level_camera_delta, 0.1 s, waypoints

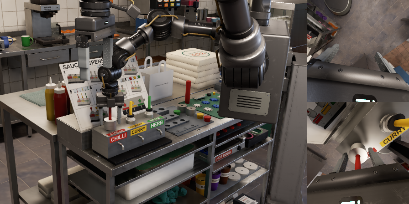R -159 605 1405, 0 100 1, 98 0 22, 62. L -123 223 825, 0 100 0, -30 0 -95, 110. Base. Camera 746, 1 34 94, 100 -3 0

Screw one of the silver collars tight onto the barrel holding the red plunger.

R500500500500439500500 L499501500500500500500 B500500499
